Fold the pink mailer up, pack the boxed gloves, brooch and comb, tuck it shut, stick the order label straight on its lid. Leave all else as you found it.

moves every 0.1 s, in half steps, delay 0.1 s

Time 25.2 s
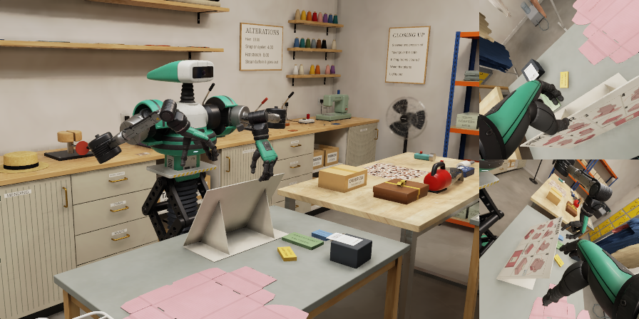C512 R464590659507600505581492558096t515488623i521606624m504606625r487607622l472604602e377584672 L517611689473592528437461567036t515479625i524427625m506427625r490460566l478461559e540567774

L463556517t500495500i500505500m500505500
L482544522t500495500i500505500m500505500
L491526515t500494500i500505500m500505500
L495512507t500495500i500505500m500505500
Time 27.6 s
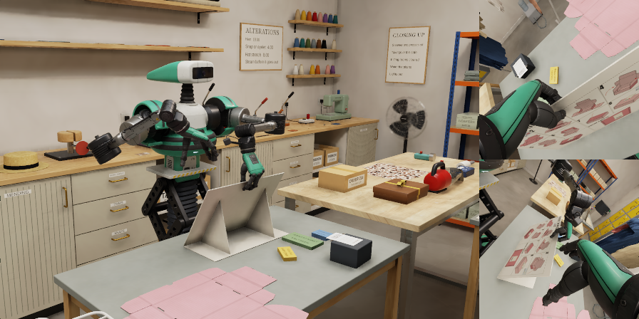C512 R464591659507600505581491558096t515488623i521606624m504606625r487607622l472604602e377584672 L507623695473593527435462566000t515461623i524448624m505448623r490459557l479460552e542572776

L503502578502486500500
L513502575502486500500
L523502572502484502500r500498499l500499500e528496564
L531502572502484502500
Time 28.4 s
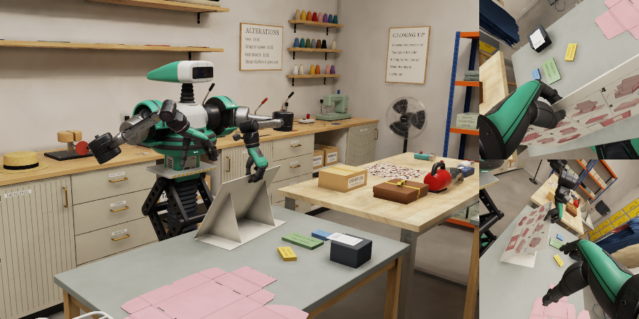C512 R464591659507600505581491558096t515488623i521606624m504606625r487607622l472604602e377584672 L514623724468593520422462550000t515461623i523449624m506448624r490457556l478458551e553573802

L534500569500478500500
L536500567500476500500
L536500567502474502500
L536500569502472502500e495490577
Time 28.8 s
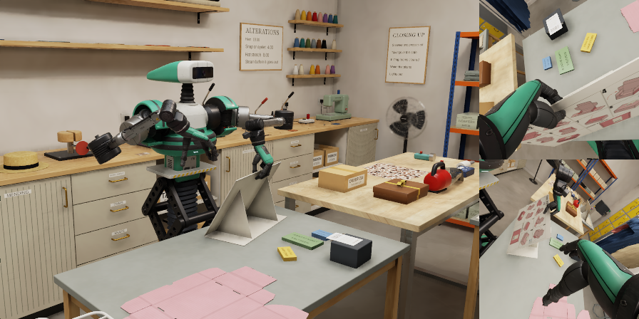C512 R464591659507600505581491558096t515488623i521606624m504606625r487607622l472604602e377584672 L522623739466593514415463537000t515461623i523449624m506448624r490457556l478458551e555573819

L536500569500472500500
L536500569500472500500
L529500554502480500500
L514500527502490500500
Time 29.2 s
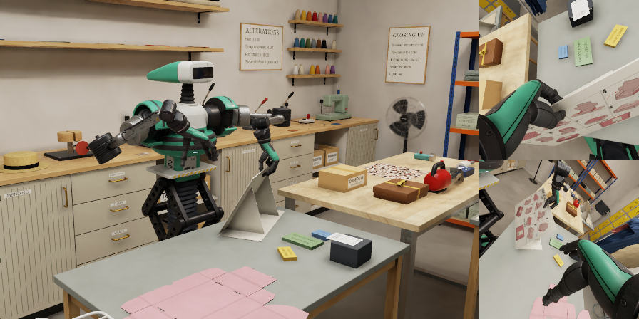C512 R464590659507600505581491558096t515488623i521606624m504606625r487607622l472604602e377584672 L529624752463592507410462520000t515461623i523449624m506448624r490457556l478458551e553572835

hold
hold
Lt503477490m499511494
hold
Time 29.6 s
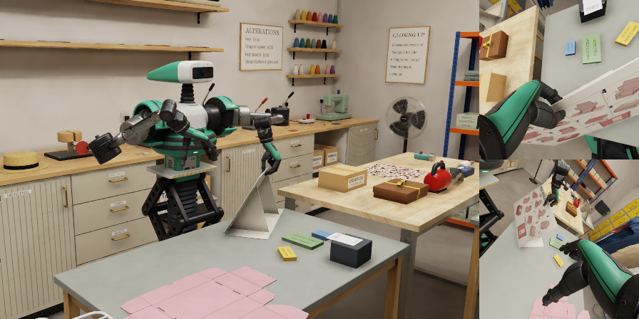C512 R464590659507600505581492558096t515488623i521606624m504606625r487607622l472604602e378584672 L531624756462592506409462515000t515461623i523449624m506448624r490457556l478458551e552572839

L507500513500492500500
L519500536500476500500
L529498556500466500500
L534498563500462500500
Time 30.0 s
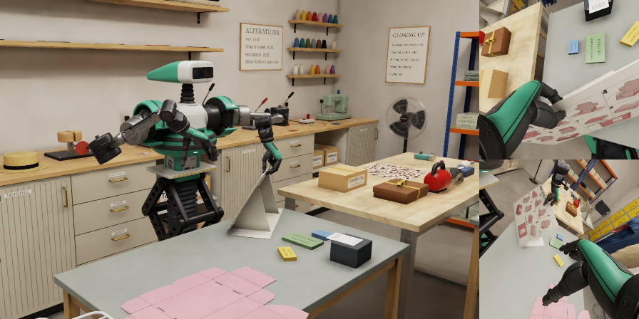C512 R464591659507600505581491558096t515488623i521606624m504606625r487607622l472604602e378584672 L533624759462592504408462509000t515461623i523449624m509448623r490457556l478458551e551572843

L534500561500462500500
L535500559500462500500
L537498553502462500500
L539498549502462500500t504476490m496512494
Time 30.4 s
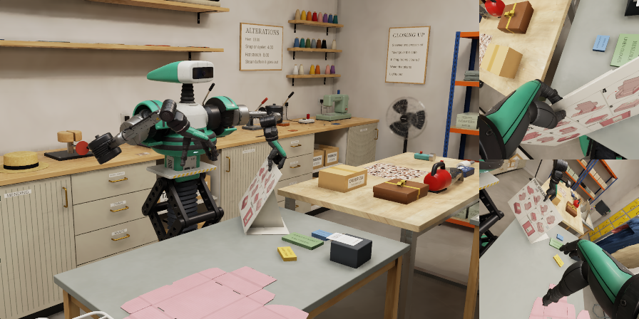C512 R464590659507600505581492558096t515488623i521606624m504606625r487607622l472604602e377584672 L540624771462592492409462484000t515461623i523449624m509448623r490457556l478458551e544571856

L542500546502462498500
L544500544500462498500
L544500540500462500500t505476489m504511494
L541500536502462500500
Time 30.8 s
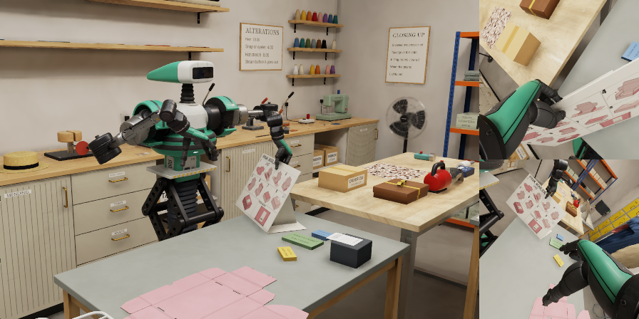C512 R464590659507600505581492558096t515488623i521606624m504606625r487607622l472604602e377584672 L549624780466593483417462459000t514462624i523450623m501448624r490457556l478458551e539569864

L541500532502462500500
L541500528500464500500m497512493
L532500521500472500500
L517500512502484498500
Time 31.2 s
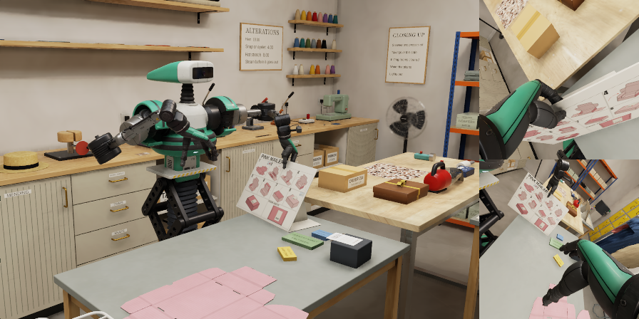C512 R464590659507600505581492558096t515488623i521606624m504606625r487607622l472604602e377584672 L558624787471592474431461439000t515461624i523449624m506448624r490457556l478458551e536569867

hold
hold
L500500498500500500500
Lt503488495i499505498m503506496
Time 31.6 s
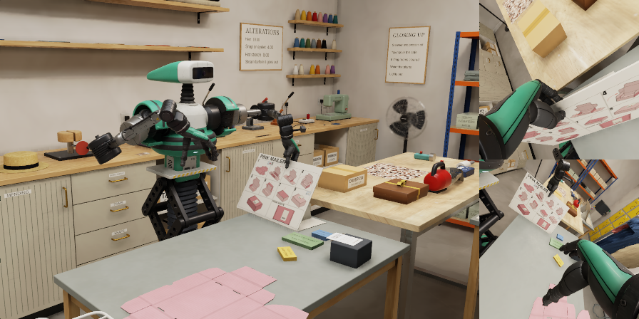C512 R464590659507600505581492558096t515488623i521606624m504606625r487607622l472604602e378584672 L560624788474593473435462434000t514461624i523450623m501448624r490457556l478458551e536569868

L500498500t500501500i500501500m500501500
L500496500i500499500m499499500
Lt500501500i500498500m499499500
L502496500t500501500i500498500m499498500
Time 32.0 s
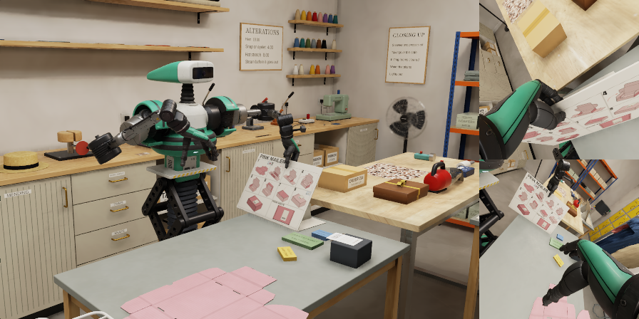C512 R464590659507600505581492558096t515488623i521606624m504606625r487607622l472604602e378584672 L560623788474593473435462434001t514464624i523448624m501446625r490457556l478458551e535569868

L502494502t500502500i500497500m499498500
L505488506t501508500i500489501m501489500r500501502l500500503
L507480509t501511500i501485501m502486500r500502506l501502505
L513468515i501488501m503489501r500501504l501503504
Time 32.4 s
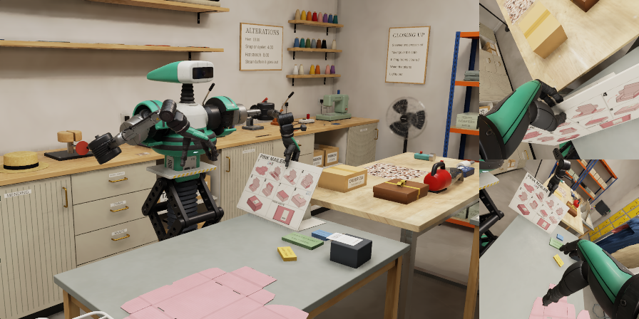C512 R464590659507600505581492558096t515488623i521606624m504606625r487607622l472604602e378584672 L561622789474593473435462434014t514469624i523440624m501439625r490458557l478458553e535569868

L520452520i500493501m504494501r500501506l501502504
L524440524r500501505l500501504
L529434528t501501501m502499500r500502503l500500503
L521442508500514498500r500500502
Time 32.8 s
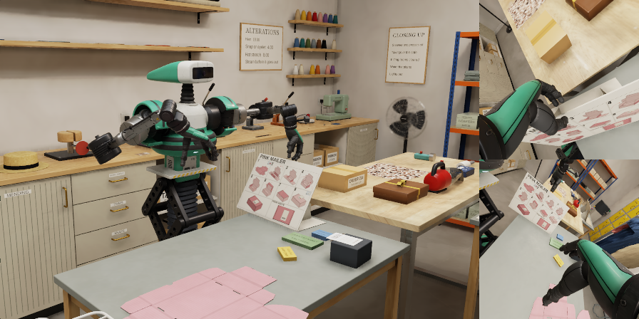C512 R464590659507600505581492558096t515488623i521606624m504606625r487607622l472604602e378584672 L565611794474593473435462434030t514476624i523431626m505430625r490460565l478461558e533568870

L505460469501540492500r500500501
L492476438503562488500
L487482429503568486500
L486484429501568488500
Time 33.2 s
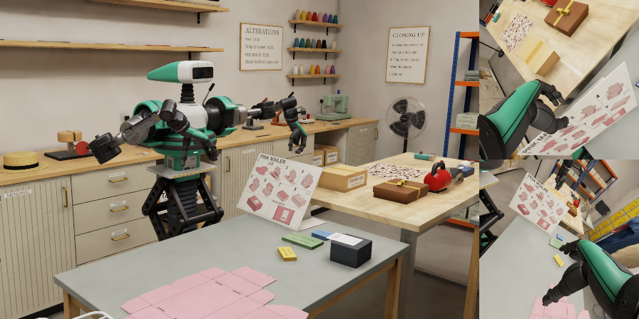C512 R464590659507600505581492558096t515488623i521606624m504606625r487607622l472604602e377584672 L566603787472595482416467457031t515476625i523430626m506430625r490460566l478461559e536567867

L486482431501566488500
L486482433501566486500e525496468
L486482433501568486500e521492470
L484482433499568488500e521492470
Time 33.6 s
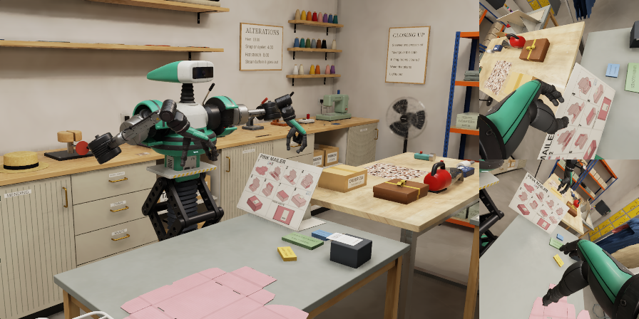C512 R464590659507600505581492558096t515488623i521606624m504606625r487607622l472604602e377584672 L563600773477597497403477502031t515476625i523430626m506430625r490460566l478461559e542567859

L484482433499566488500e521496468
L486484437497566488500e514498475
L489486447495568490500
L490490459491568493500
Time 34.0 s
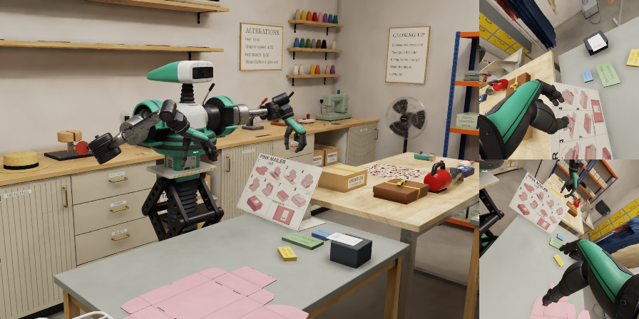C512 R464591659507600505581492558096t515488623i521606624m504606625r487607622l472604602e377584672 L560596760486599506414485548031t515476625i523430626m506430625r490460566l478461559e546566853

L491494469488566497500
L491496473488566499500
L493496472488566499500
L495496470488568497500
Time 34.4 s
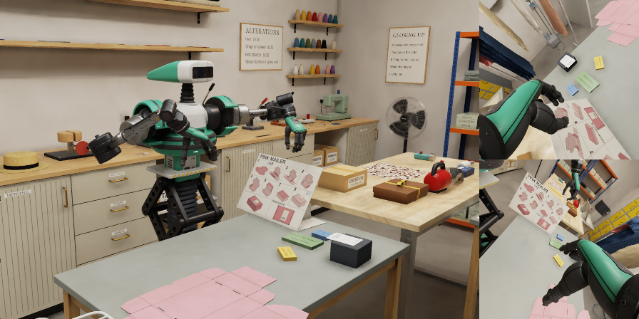C512 R464590660507600505581492558096t515488623i521606624m504606625r487607622l472604602e377584672 L558595753492600506447491584031t515476625i523430626m506430625r490460566l478461559e546567853

L495498470488568499500
L493498472488566499500
L493496472488566499500
L493496472488568499500e515500468
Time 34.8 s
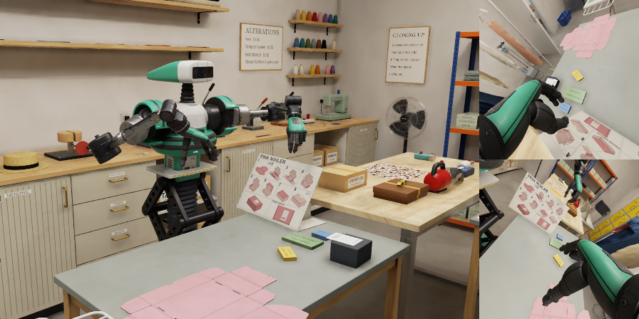C512 R464590659507600505581492558096t515488623i521606624m504606625r487607622l472604602e377584672 L557594746495600501493499600031t515476625i523430626m506430625r490460566l478461559e547568851

L493496470488568499500
L495496470488566497500
L495498470490568497500
L496498478492554499500
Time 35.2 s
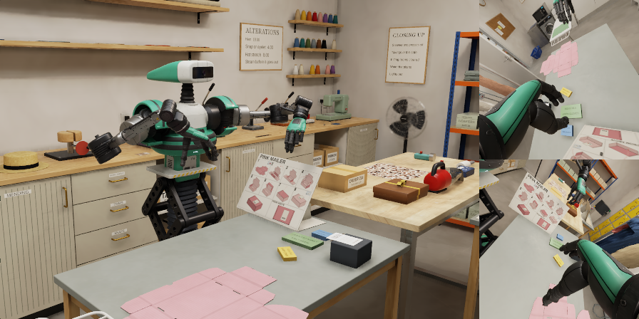C512 R464590659507600505581492558096t515488623i521606624m504606625r487607622l472604602e377584672 L556593740496600495541506591031t515476625i523430626m506430625r490460566l478461559e551569843

L497498490
L498500498498506500500
hold
hold
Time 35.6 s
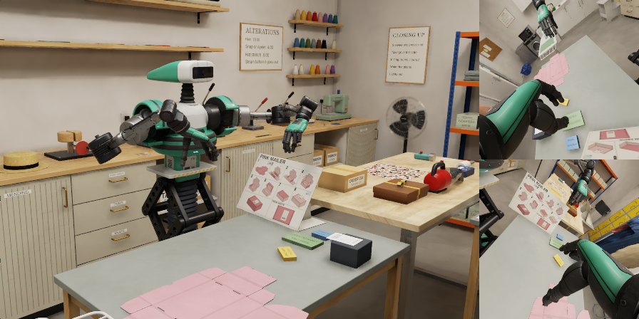C512 R464590659507600505581492558096t515488623i521606624m504606625r487607622l472604602e377584672 L555593738495600493557509582031t515476625i523430626m506430625r490460566l478461559e553570836

R500506500e506516499 L500504500e502518496
R502520498e518544498 L500520498502500500500e505560486
R502536500502500500500e526570496 L500536498e504598476
R502540500e526576496 L502542498e503610472
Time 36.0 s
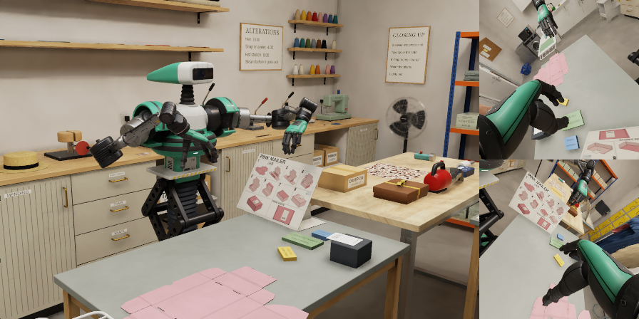C512 R464593659507600505581491558096t515488623i521606624m504606625r487607622l472604602e379588672 L555596738495600494557508582031t515476625i523430626m506430625r490460566l478461559e553575835

R502530500e526566496 L502532500e501598470
R500512502e522544498 L498512502e497572470
Re514518501 L496498502500500498500e496538480
R496496502
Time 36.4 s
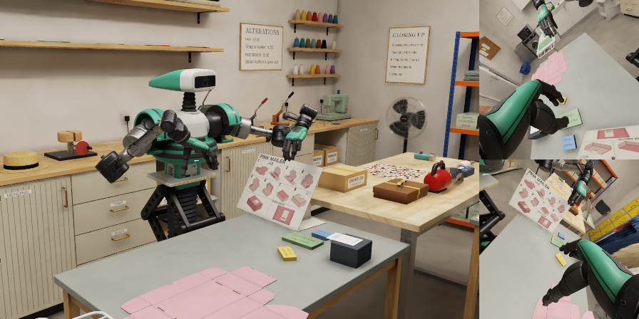C512 R464599659507600506581491557096t515488623i521606624m504606625r487607622l472604602e384601672 L556602738495600493556509582031t515476625i523430626m506430625r490460566l478461559e553595829

hold
hold
hold
B500497500
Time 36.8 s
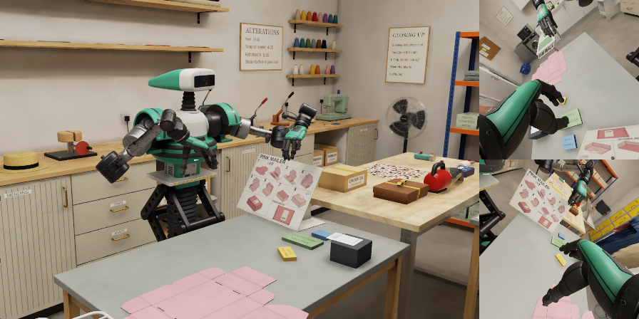C512 R464598659507600506581491557096t515488623i521606624m504606625r487607622l472604602e384601672 L555601738495600493557508582031t515476625i523430626m506430625r490460566l478461559e553597828

B501490500
B501480500
B501472501
B501464501
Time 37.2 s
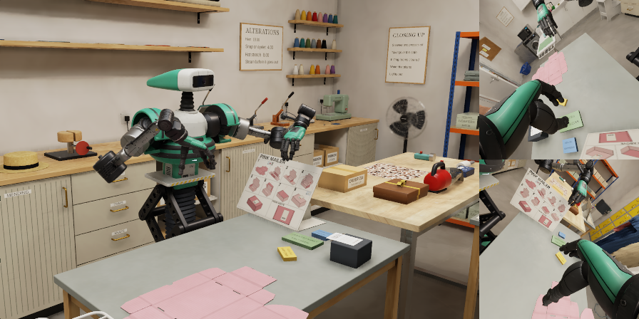C512 R461598656507600505581492558096t515488623i521606624m504606625r487607622l472604602e381601669 L552602734495600493557509582031t515476625i523430626m506430625r490460566l478461559e550597825

B501457501
B501450501
B501446501
B502442501
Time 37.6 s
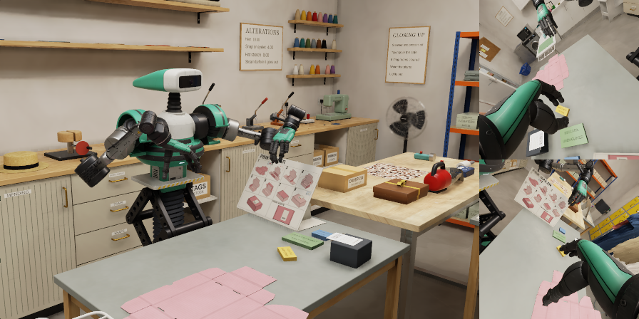C512 R448598642507600505581491558096t515488623i521606624m504606625r487607622l472604602e370601656 L539601721495600493556508582031t515476625i523430626m506430625r490460566l478461559e538597813

B502440501
B502439501
B501441500
B501443501
